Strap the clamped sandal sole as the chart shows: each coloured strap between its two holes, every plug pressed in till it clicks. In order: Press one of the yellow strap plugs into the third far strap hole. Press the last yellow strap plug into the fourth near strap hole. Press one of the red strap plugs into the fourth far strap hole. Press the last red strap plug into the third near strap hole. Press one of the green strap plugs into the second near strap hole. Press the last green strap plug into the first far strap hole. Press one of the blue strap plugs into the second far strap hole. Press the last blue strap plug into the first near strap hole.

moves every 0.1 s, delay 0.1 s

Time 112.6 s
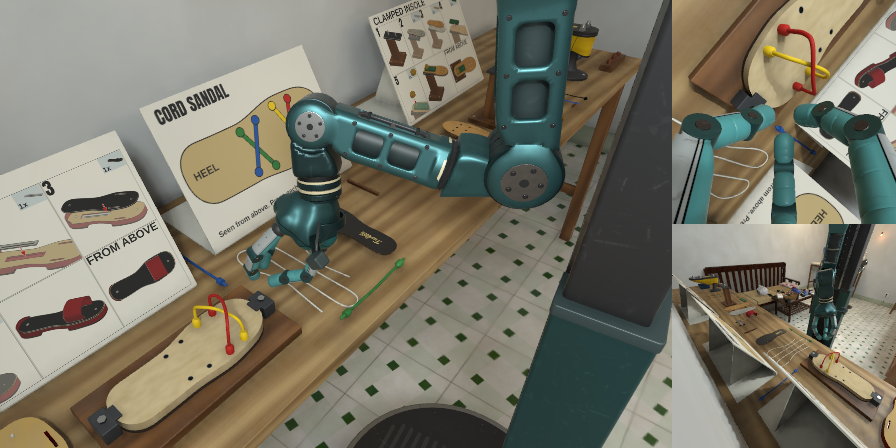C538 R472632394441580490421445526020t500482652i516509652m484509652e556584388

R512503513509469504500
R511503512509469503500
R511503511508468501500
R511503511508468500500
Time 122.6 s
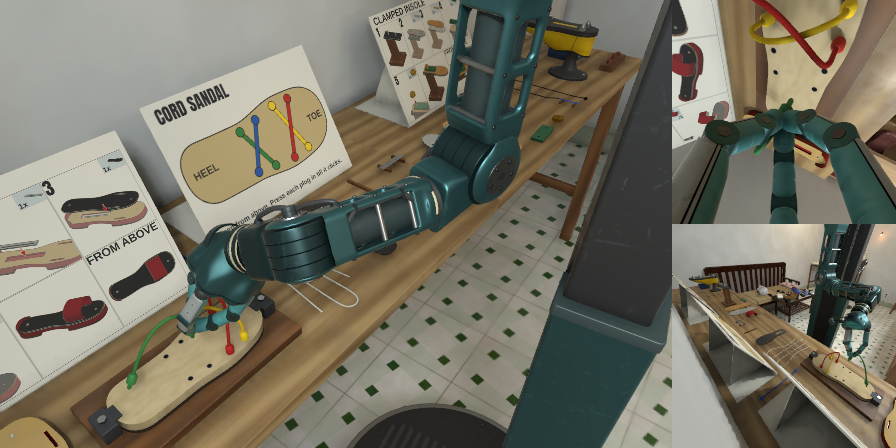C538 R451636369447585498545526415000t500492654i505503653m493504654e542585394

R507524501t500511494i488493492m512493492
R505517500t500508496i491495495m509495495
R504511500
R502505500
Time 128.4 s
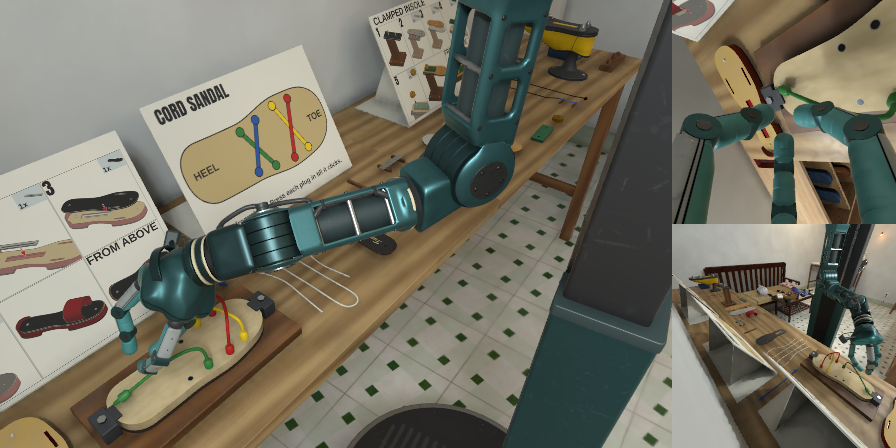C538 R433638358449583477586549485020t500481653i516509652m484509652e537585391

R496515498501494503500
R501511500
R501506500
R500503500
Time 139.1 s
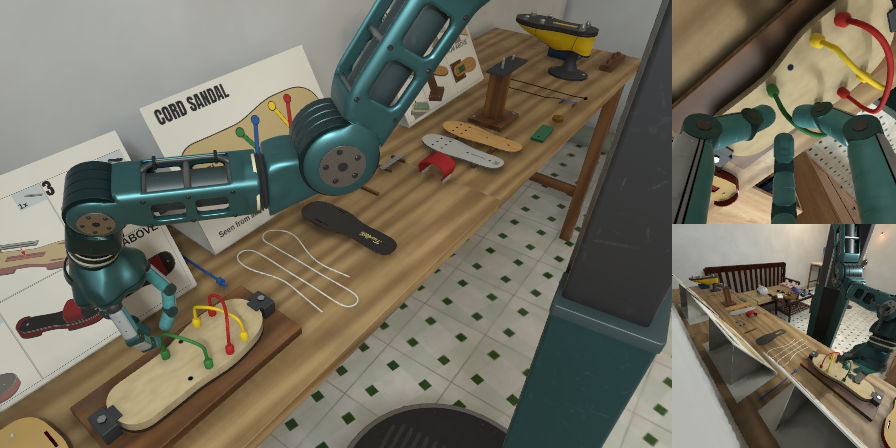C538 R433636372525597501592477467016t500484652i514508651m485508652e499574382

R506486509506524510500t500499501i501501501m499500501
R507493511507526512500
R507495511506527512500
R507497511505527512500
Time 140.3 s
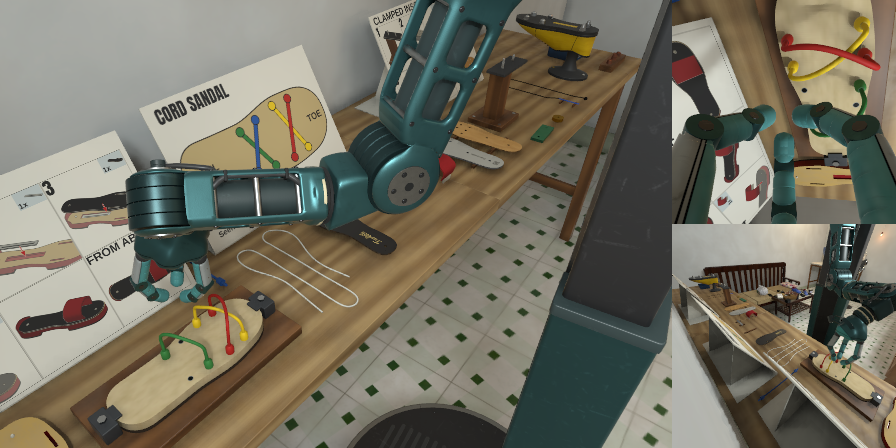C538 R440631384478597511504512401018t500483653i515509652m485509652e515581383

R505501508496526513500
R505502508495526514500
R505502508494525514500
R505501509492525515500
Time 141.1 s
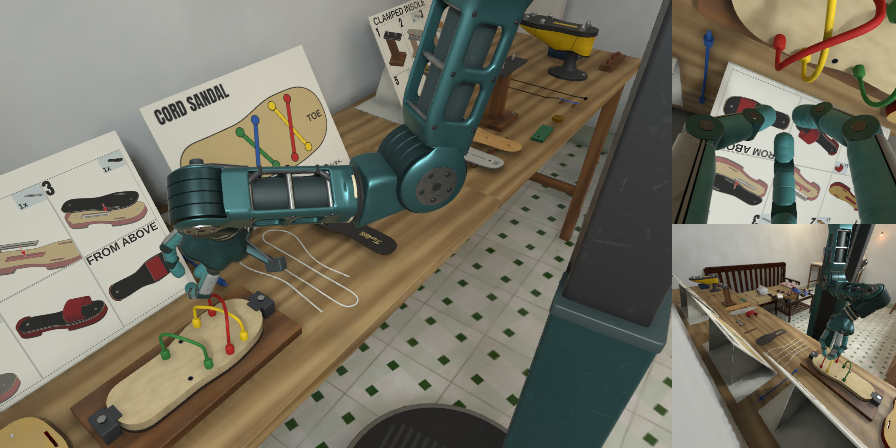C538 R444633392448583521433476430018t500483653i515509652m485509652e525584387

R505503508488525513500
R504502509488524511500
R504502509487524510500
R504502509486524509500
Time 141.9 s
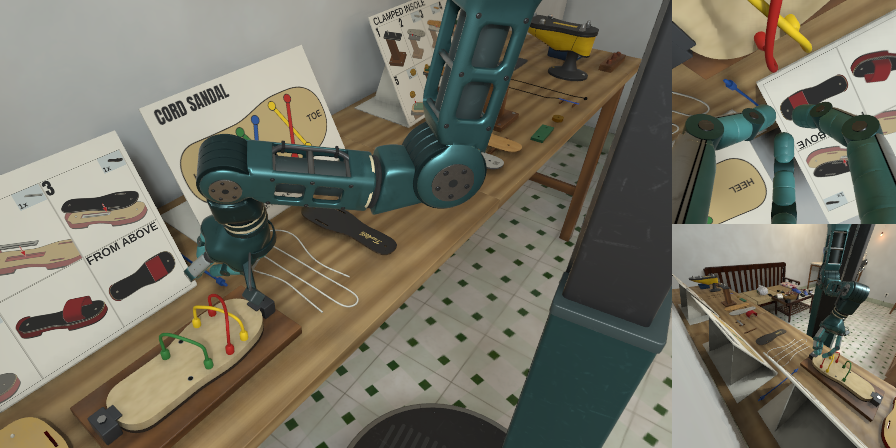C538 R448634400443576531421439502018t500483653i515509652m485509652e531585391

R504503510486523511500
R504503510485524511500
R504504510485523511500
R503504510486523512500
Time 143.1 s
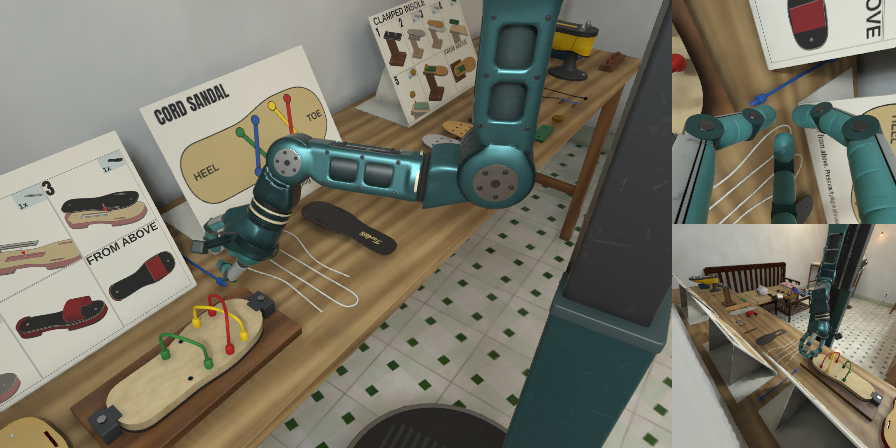C538 R451643415445573541514459590018t500483653i515509652m485509652e548585390

R491523510493510504500
R490522508496505502500
R492518507
R496510504
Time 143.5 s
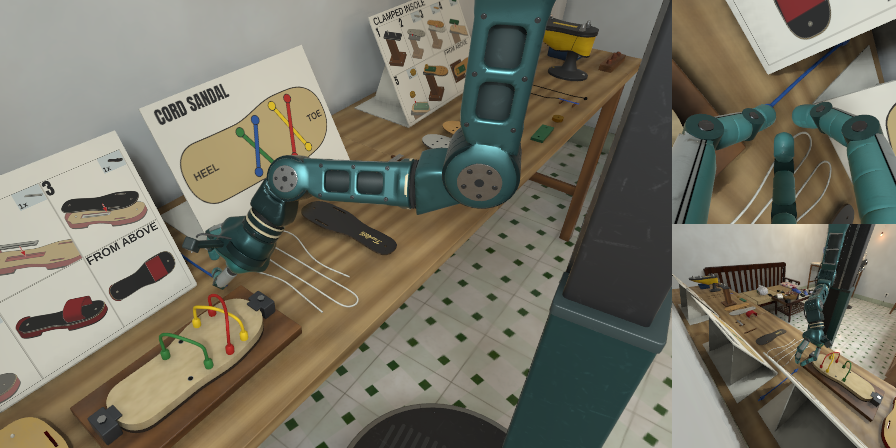C538 R447651418447574542525466591018t500483653i515509652m485509652e544585391

hold
hold
hold
hold
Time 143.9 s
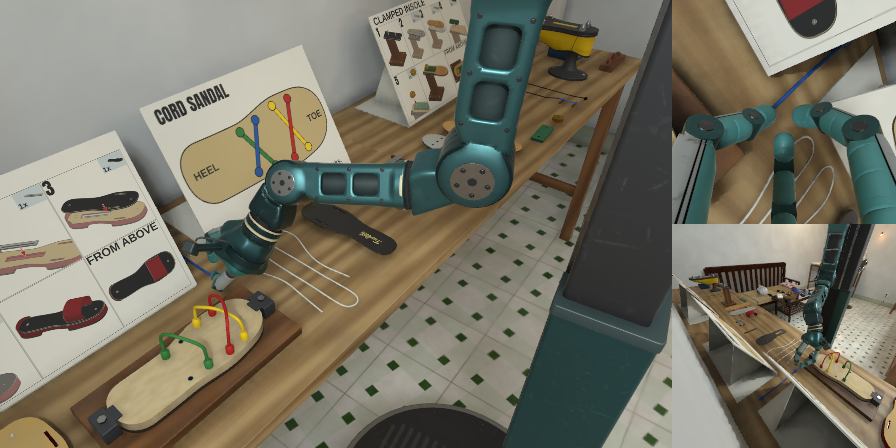C538 R447653419447573542525466591018t500483653i515509652m485509652e542585392

R495506504
R491511507
R490512508501500501500
R491512508
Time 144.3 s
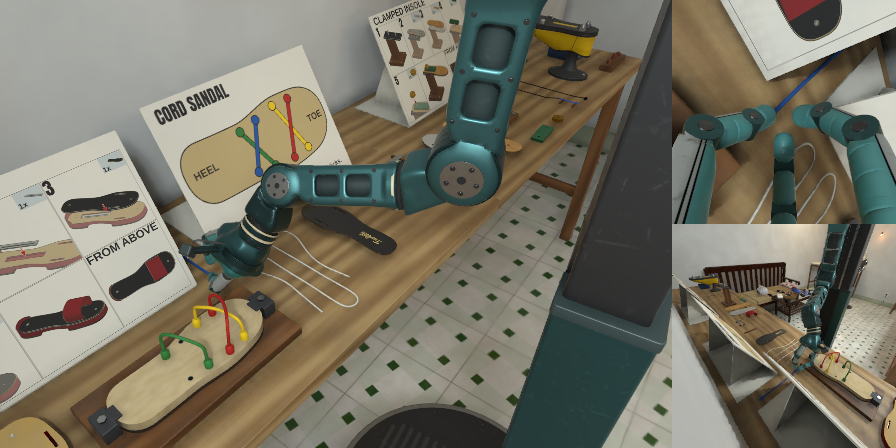C538 R444656421447573542525466591018t500483653i515509652m485509652e539585393

R492510507
R495508504t500503500i498499500m502499500
R497507502t500506500i496498500m504497500
R499505501
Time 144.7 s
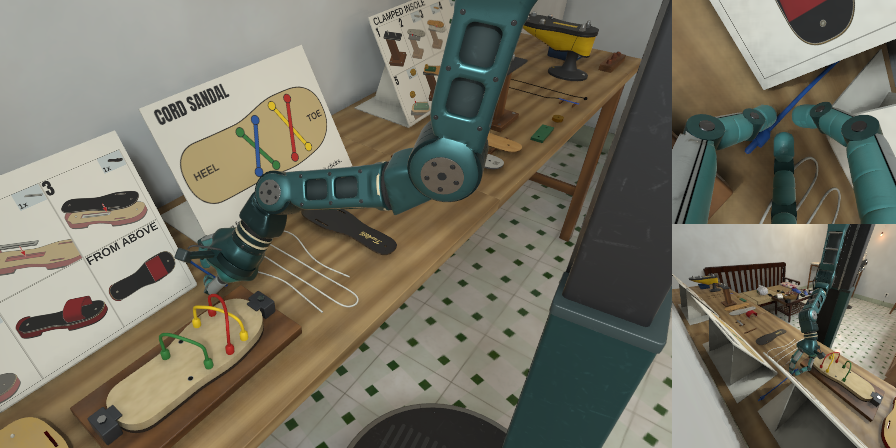C538 R441660423446573543525466590016t500484653i514508652m485508653e534585394

R500504500t500506500i496498500m505497500
R500504500t500506500i496498500m505497500
R500502500t500506500i496498500m505497500
Rt500506500i496497500m505497500
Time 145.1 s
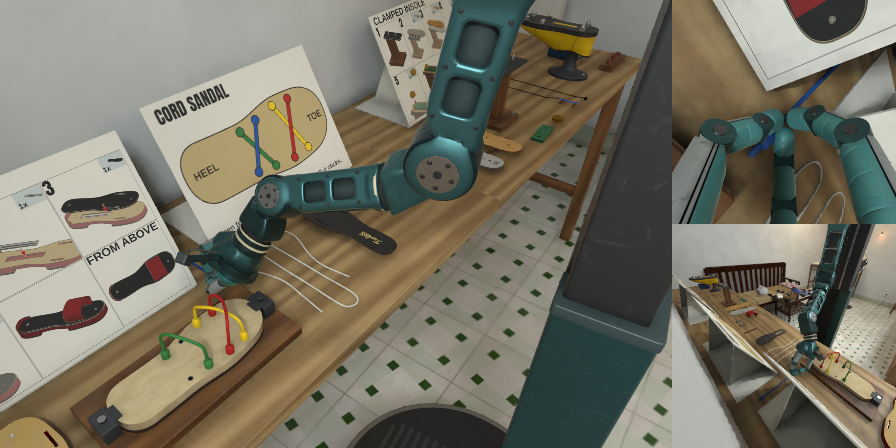C538 R441662424446573543525465590003t500492653i509505653m490506653e532585395

R500502500t500507499i495497500m506496499
R500502500t500502499i495497500m507496499
Ri494497499m503498498
R500502500t500502498i493496499
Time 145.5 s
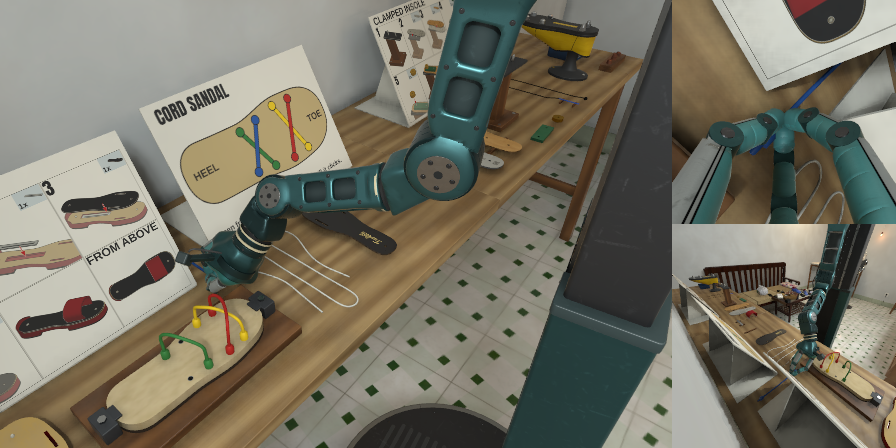C538 R441662424446572543525465590000t500492655i507504654m492505655e533585395

R502498500499499499500t500510496i492496495m509495495
R505492501499497499500t500514494i488493492m515491492
R507484502500494499500t500515493i486492490m517490490
R509480502500491499500t500511494i491495493m512493493
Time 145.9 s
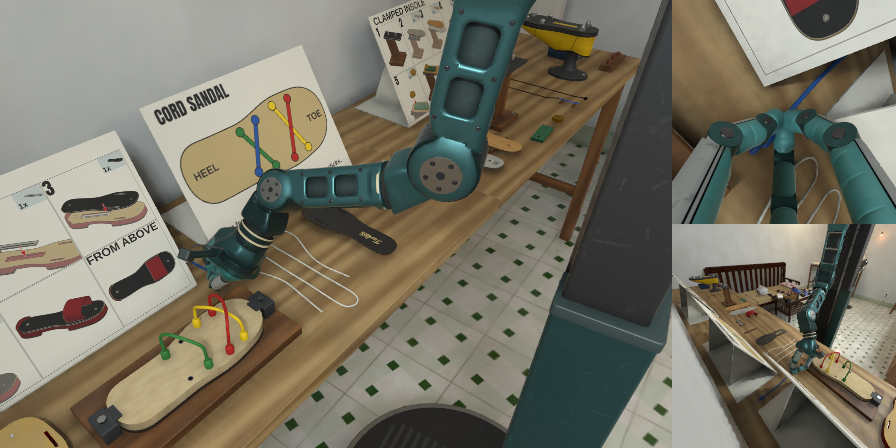C538 R443658424445573539520466592000t500493654i506503654m492504654e535585394

R515481500499489499500t500511495i491495494
R520484497499487499500t500512494i490494493m513493492
R524490494500485499500t500513494i488493493m514492492
R526496492500484499500t500514493i487492492m515491491
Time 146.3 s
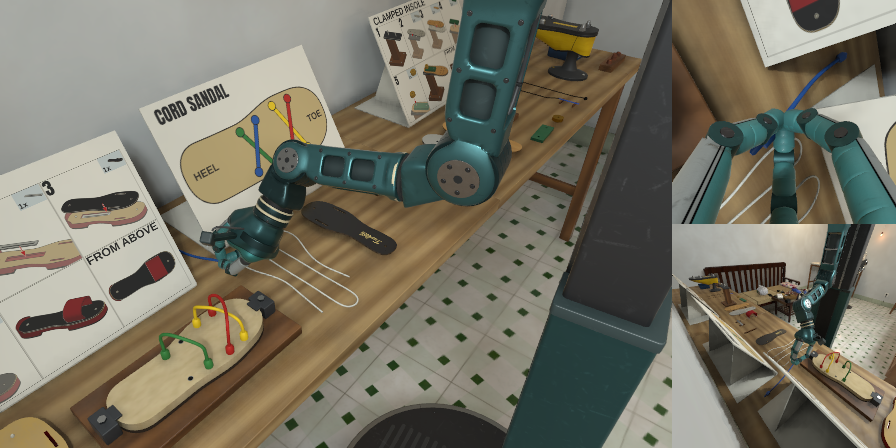C538 R451651422439575527501467594000t500493654i506503653m492504654e542585391

R526500491500485500500t500515492i486492490m517490489
R526503490500487501500t500516491i484491489m518490488
R524509489500490500500
R522513489501492500500i485491490
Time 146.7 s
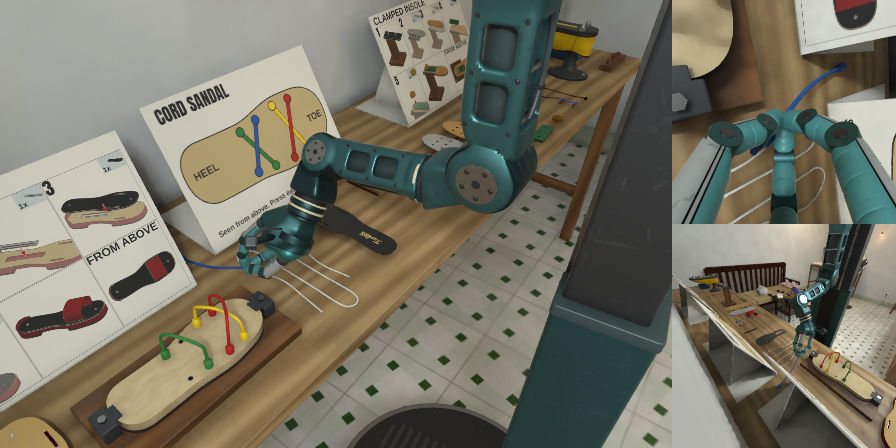C538 R461652418435574515484467593000t500493654i505503653m493504654e546585388

R519517489
R516518490500499500500
R512515492
R509510494
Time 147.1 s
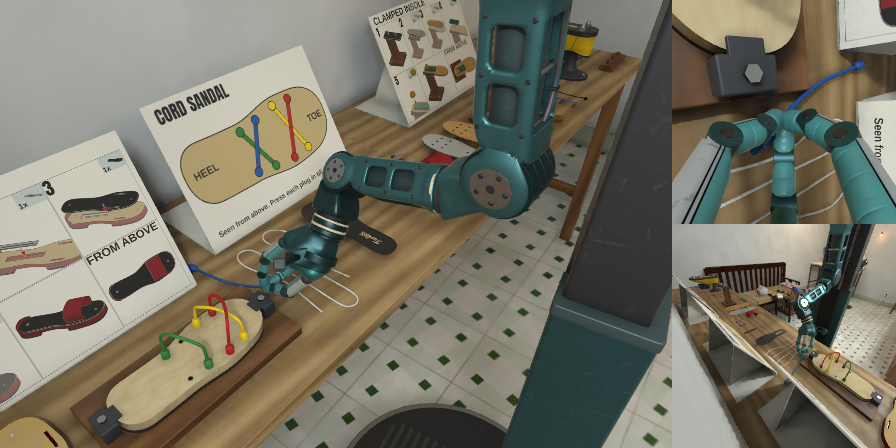C538 R470660413434574512479466592000t500493654i505503653m493504654e550584384

R505505497
hold
hold
hold
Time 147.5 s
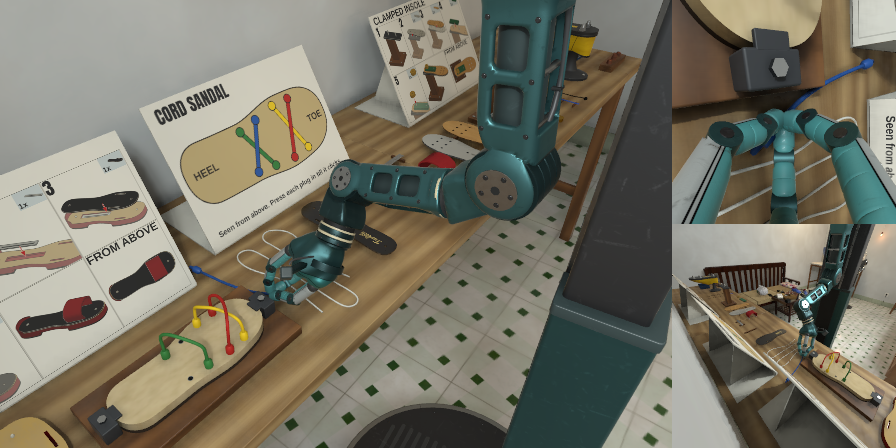C538 R471661412434574512479466592000t500493654i505503653m493504654e551584383

hold
R499500501
hold
hold
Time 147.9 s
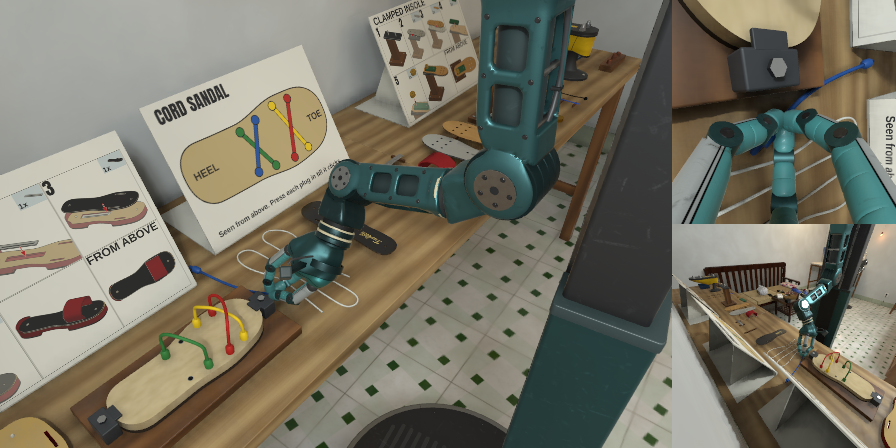C538 R471661413434574512479466592000t500493654i505503653m493504654e551584384

hold
Rt500514492i487492491m516491489
Rt500504495i496498495m506496494
Rt500494498i506503499m496502498
Rt500490499i509505500m493504499
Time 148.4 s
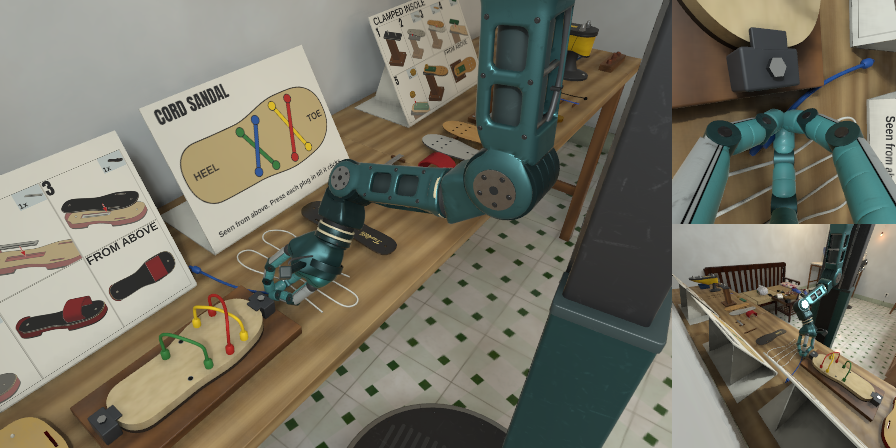C538 R471661413434574512479466592001t500491653i507504652m491505653e551584384

Rt500490500m492504500
Rm494503500
Rt500498500m498501500
Ri501501500
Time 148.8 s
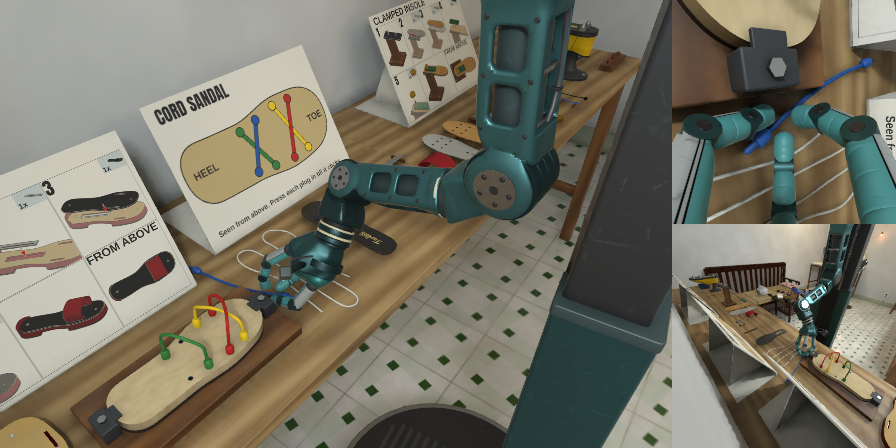C538 R471661413434574512479466592018t500482652i514508653m485509652e551584384

R500499500t500501500
hold
R500499500
R500498500
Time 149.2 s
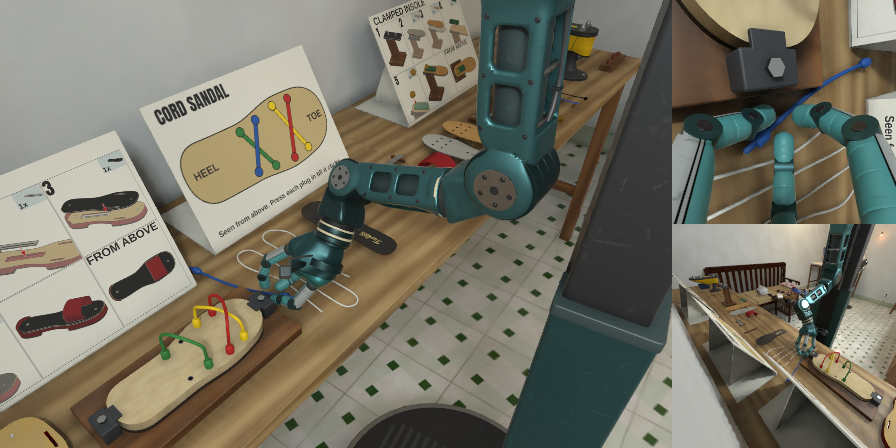C538 R471661413434574512479466592018t500483652i515509653m485509652e551584383

R500496500
R500493500
R498489501500500501500
R495485503500499502500
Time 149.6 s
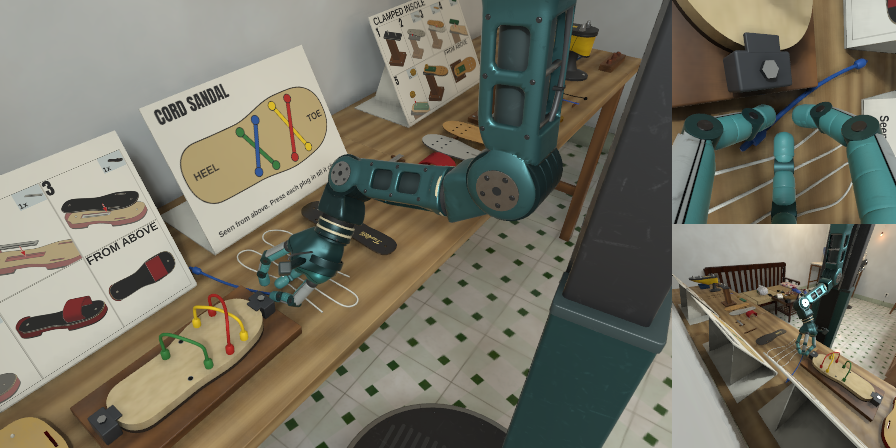C538 R471658413434574512479466592018t500483652i515509653m485509652e551584383

R487483508500499504500
R476484514501498506500
R467488519501497508500
R462494522501497510500
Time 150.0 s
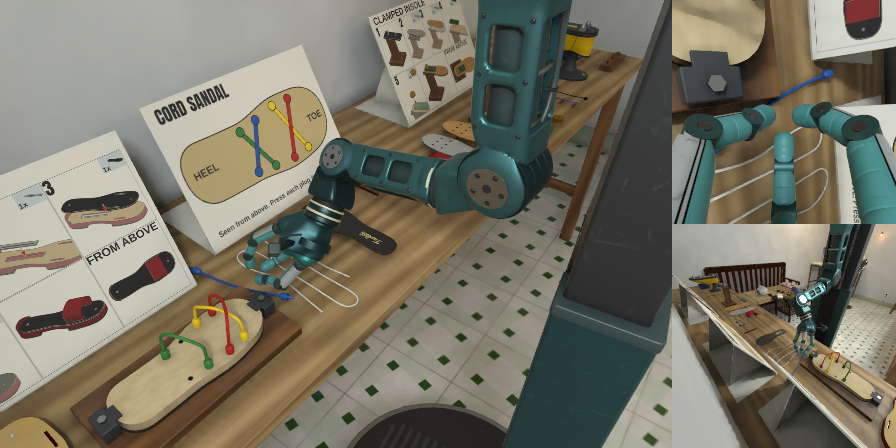C538 R463651417429569511479464591018t500483652i515509653m485509652e549584385

R462499521502497510500
R468505516502498507500
R476509510501499505500
R484509505500499503500
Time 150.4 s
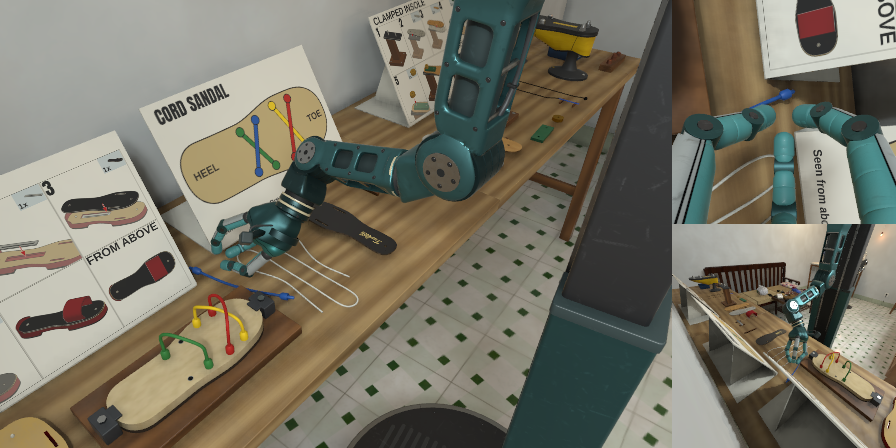C538 R447652425420559510481460589018t500483652i515509653m485509652e538585395

R492507502
hold
hold
hold
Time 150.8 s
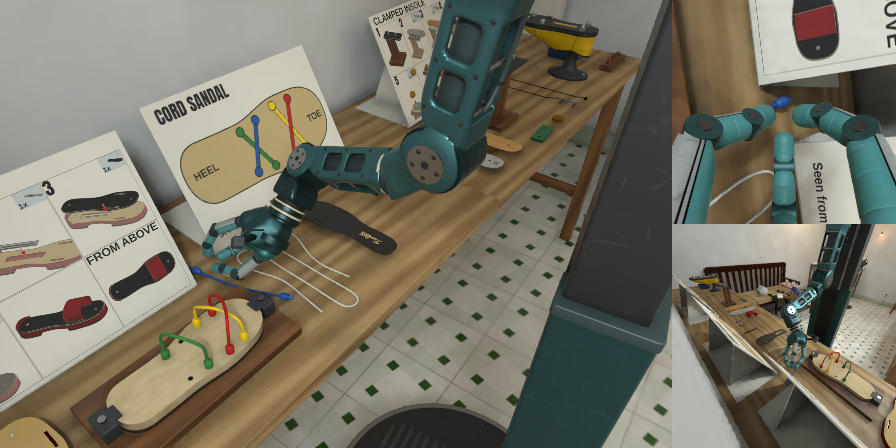C538 R444654426419558509481459589018t500483652i515509653m485509652e533585398

hold
R494505501500499501500
R488509501500497501500
R486510501500497500500
R486510502500498500500
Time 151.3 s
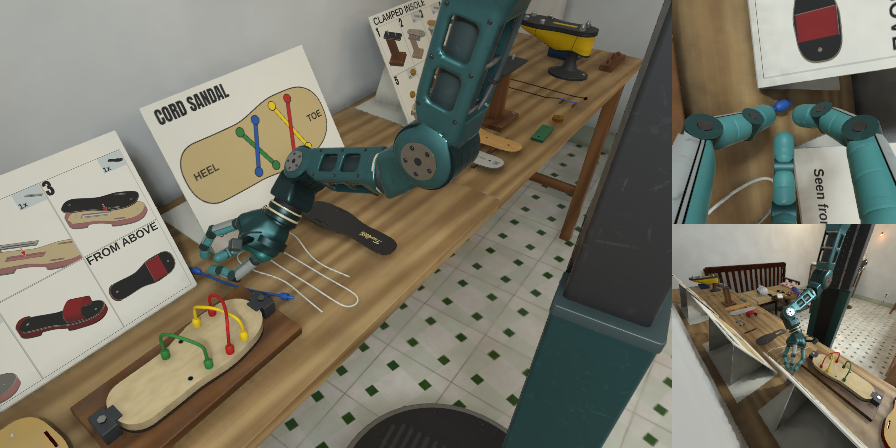C538 R441657426418557507479459589018t500483652i515509653m485509652e528584402

R488509501
R492507500500499500500t500503500i497499500m502499500
R496505500t500505500i496497500m504498500
R499504500t500505500m504498500
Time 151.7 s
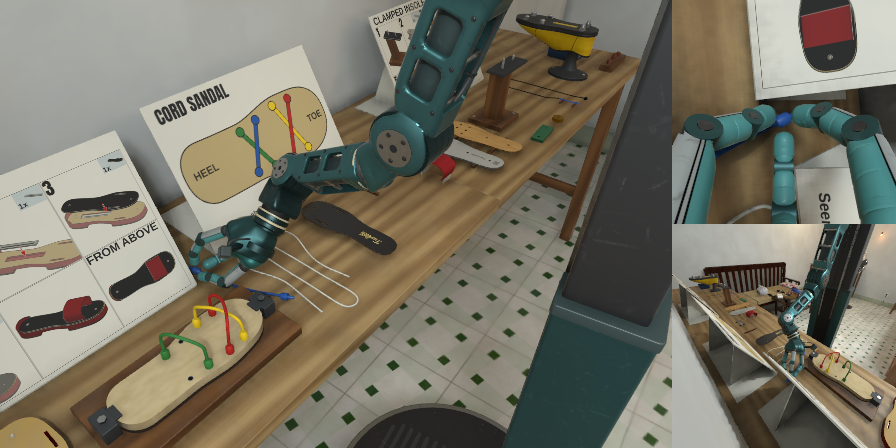C538 R436660426418557505477459588016t500484652i514508653m486508652e522582406

R500504500t500505500i495497500m504497500
R500504500t500505500i495497500m505497500
Rt500505500i495497500
R500502500t500505500i495497500m505497500
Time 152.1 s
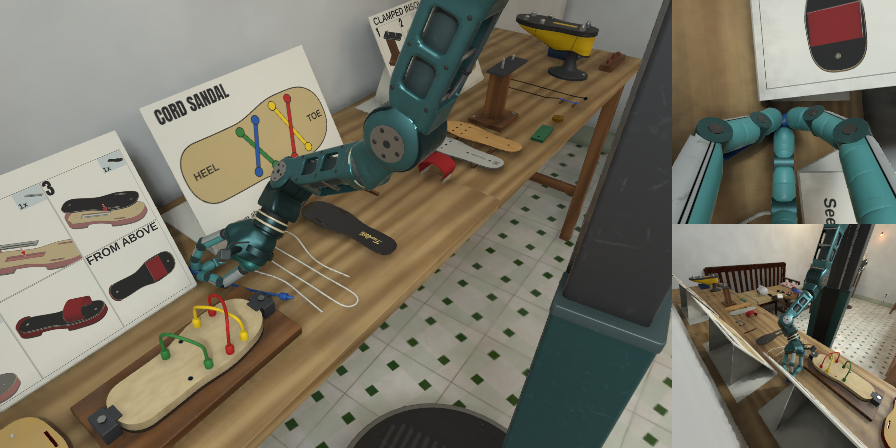C538 R436662426418557505477459588004t500490653i508505653m490506653e521582407

Rt500506499i495497499m506497499
Rt500507499i494497499m506496499
Rt500508499i493496499m507496499
Rt500505497i495497497m506497497
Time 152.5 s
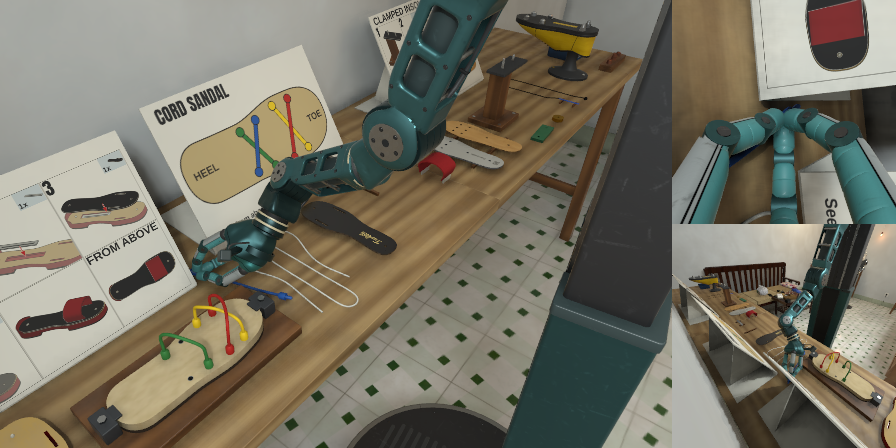C538 R436662426418557505477459588000t500492655i507504654m492505655e521582407

Rt500511495i488493493m513493493
R500501500t500516491i482490488m519489488
R500498500t500515493i483490490m517490490
R500494499t500512495i488493493m513493493
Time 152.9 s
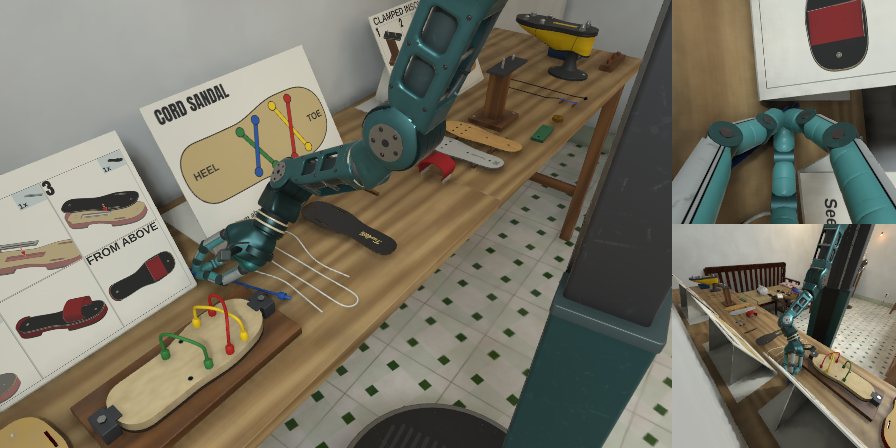C538 R436662427418557505477459588000t500493654i506503654m493504655e521582407

R500487499i487493493
R500484500t500512494m513492492
R500489500t500511494i489493493m512493493
R500496500
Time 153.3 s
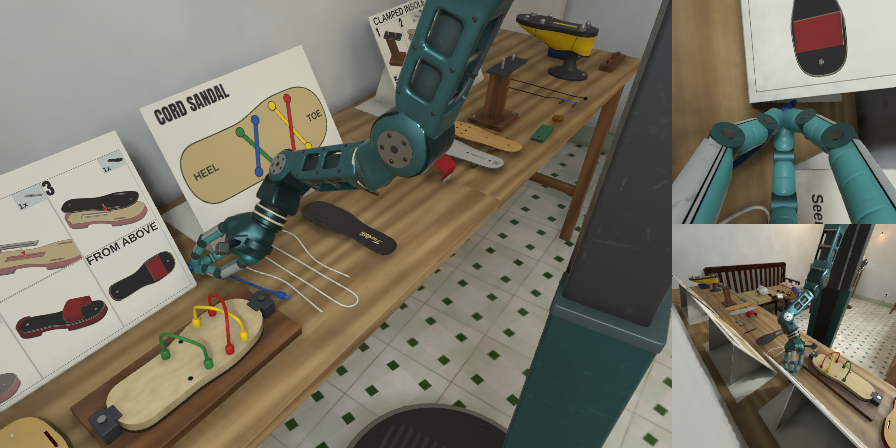C538 R436657426418557505477459588000t500493655i506503655m493504655e524583404

hold
Rt500511495
hold
hold
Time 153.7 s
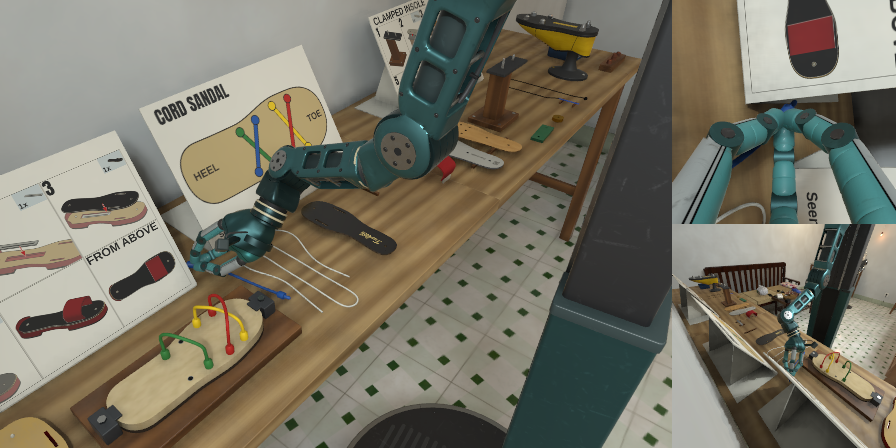C538 R436656426418557505477459588000t500493655i506503655m493504655e525583404

hold
hold
hold
R502496501
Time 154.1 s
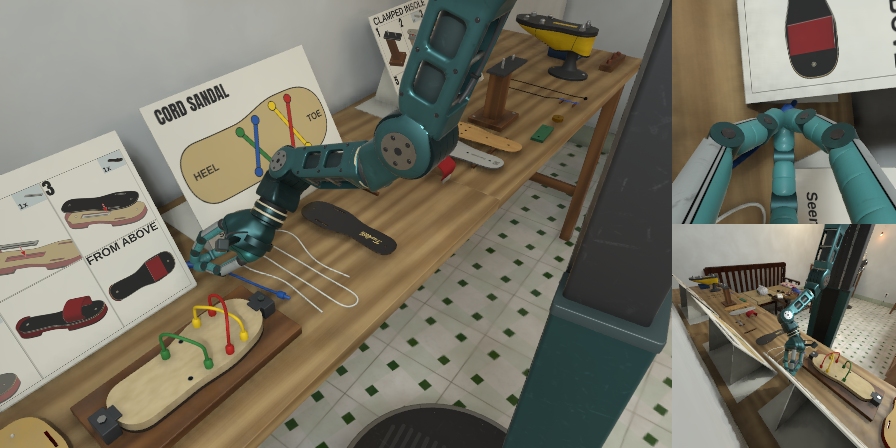C538 R436656426418557505477459588000t500493655i506503655m493504655e525583404

R504491501
R504486500500500499500
R501479500500500497500
R499467500500500493500
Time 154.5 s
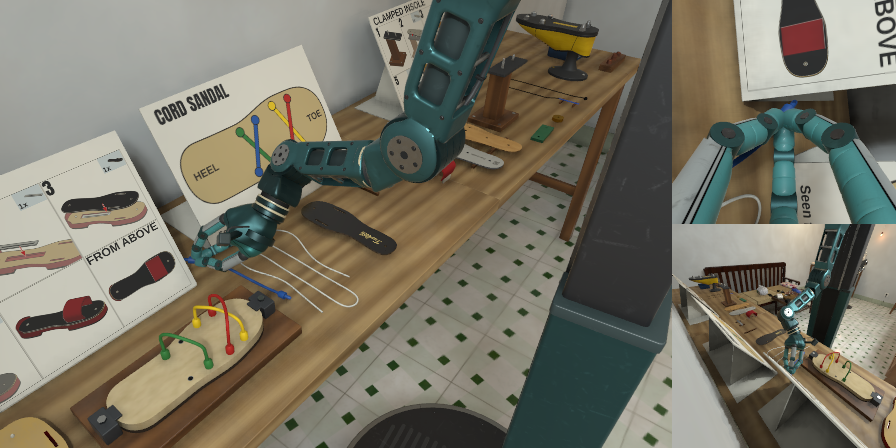C538 R437651427419558505477459588000t500493655i506503655m493504655e528584402

R499456500499501490500i488493493m513493493
R498452500499504487500
R498453500498507486500t500513494i486492492m514492492
R497454499498511486500t500514493i485491491m515491491
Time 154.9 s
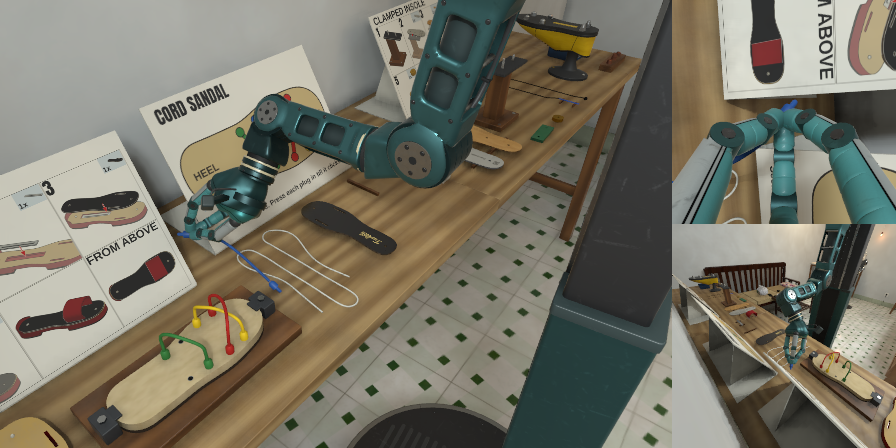C538 R437633427430571508474464590000t500493655i506503655m493504655e527584401

R497455498497514486500t500515492i484491489m517490489
R498456495496516489500t500516491i482490488m518490488
R498457491496518492500t500517490i481489487m519489487
R498464482494519492500t500517491
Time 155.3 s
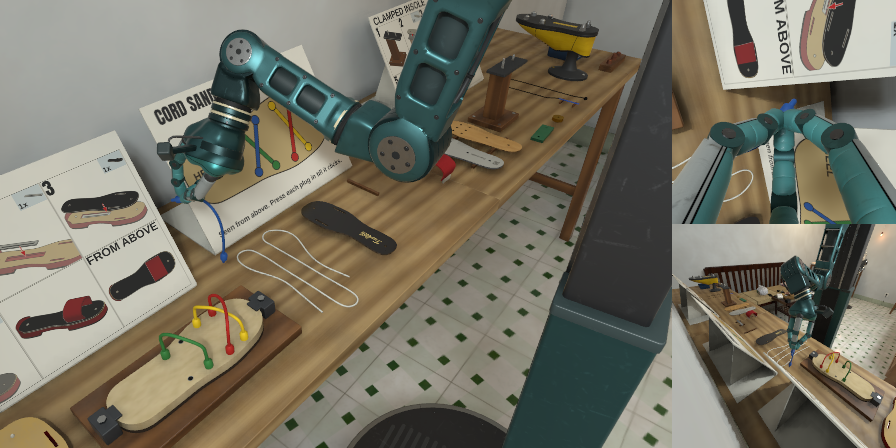C538 R437616426445582516486472595000t500493655i505503654m493504655e522583403

R499472473491519492500
R499479468489518491500
R498485466486518489500
R498490467485518487500
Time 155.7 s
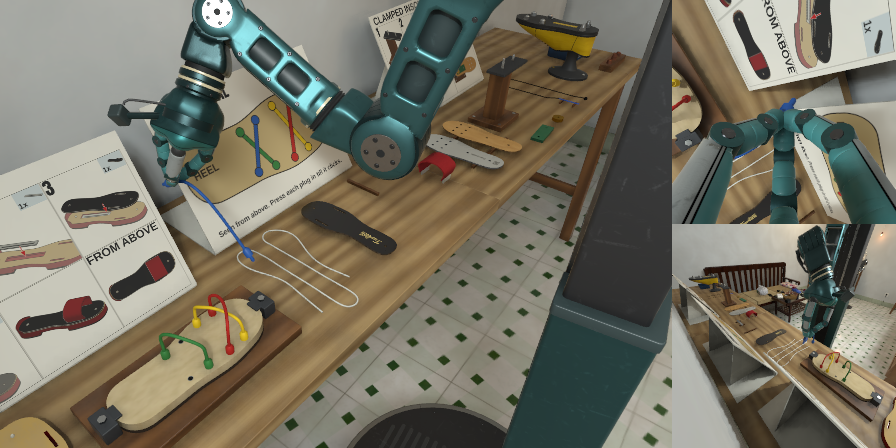C538 R437602413464591519513485598000t500493655i505503654m493504655e513580401

R498493469485517486500
R498495470485517485500
R499497470485517484500
R499498469485517484500
